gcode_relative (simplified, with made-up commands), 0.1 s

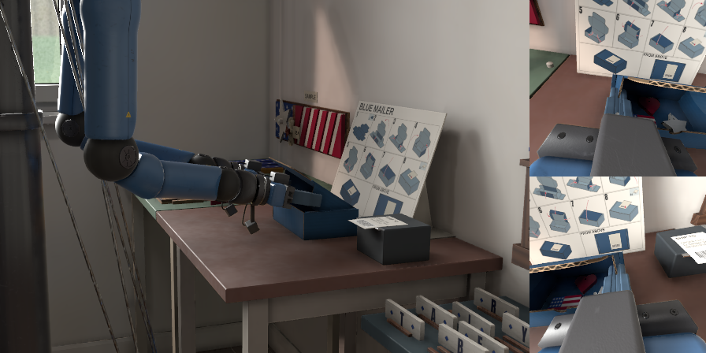R 526 -65 92, 98 0 -22, 1 -100 2, 2. L 526 132 90, 97 -2 -22, -2 -100 -3, 2. Base. Camera -81 -1502 427, 32 93 -18, 95 -32 0

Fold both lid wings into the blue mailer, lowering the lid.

T1 G91 G1 X-3.1 Y-3.3 Z1.3 A-1.2 B1.0 C1.0 S19.9
T2 G91 G1 X0.0 Y0.0 Z0.0 A0.0 B0.0 C0.0 S0.2
